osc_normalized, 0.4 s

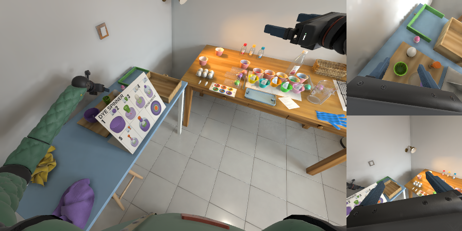R 635 -342 641, 93 32 -16, 34 -93 14, 110. L 918 489 142, 65 -6 -76, -8 -100 0, 75. Base. Head 0 50. Camera 138 -1 803, 64 0 -77, 0 -100 0

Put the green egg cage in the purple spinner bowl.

[0.000, 0.000, 0.000, 0.000, 0.000, 0.000, -1.00, 0.012, 0.005, -0.184, 0.000, 0.000, 0.000, -0.36, 0.000, 0.000, 0.000, 0.000, 0.000]
